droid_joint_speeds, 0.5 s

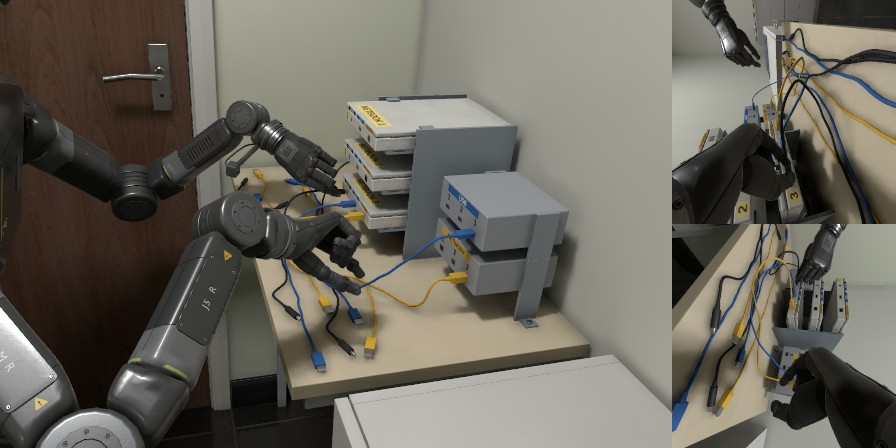R joints 58 48 -41 123 33 -65 -21, 581 -193 107, 73 -31 -62, 44 89 7, 12, tips 15 27 125, 15 66 125, 6 43 74, -10 40 66, -21 39 59. L joints 49 24 -13 98 60 -67 -84, 653 163 84, 81 -5 -58, 0 100 -9, 0, tips 15 -35 124, 16 -56 125, 7 -43 73, -10 -40 65, -21 -39 59. Torso joints 164. Base. Camera 330 -893 576, 27 85 -46, 96 -28 4

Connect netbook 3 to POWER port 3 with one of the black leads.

[0.00, 0.00, 0.00, -0.01, 0.00, 0.00, 0.00, 0.87, 0.000, 0.000, 0.000, 0.000, 0.000, 0.000, 0.000, 0.000, 0.000, 0.000, 0.000, 0.000, 0.000, 0.000, 0.000, 0.00, 0.00, 0.00, -0.01, 0.01, 0.01, -0.02, 1.00, 0.000, -0.011, -0.005, 0.001, 0.007, -0.002, 0.000, 0.000, -0.008, 0.000, 0.000, -0.007, 0.002, -0.002, -0.005, 0.000, 0.000, 0.000, 0.000]
